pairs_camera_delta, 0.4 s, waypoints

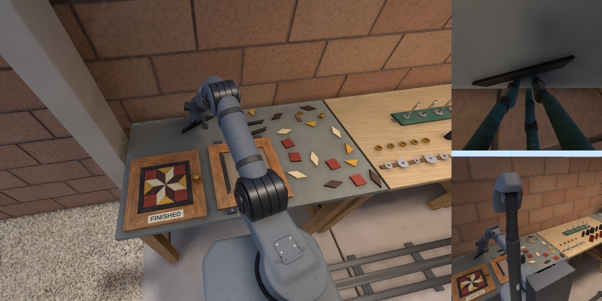R -169 -167 1076, -32 17 93, -48 82 -31, 30. Base. Head -10 52. Camera 768, 0 -62 -79

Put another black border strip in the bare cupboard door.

position x=+69 y=+78 z=-60 rotation rx=-0.4 ry=+0.6 rz=+0.0 grip=+1 | base forward=+0 left=+0 turn_left=+0.0 | head pan=-0.1 tilt=-0.1
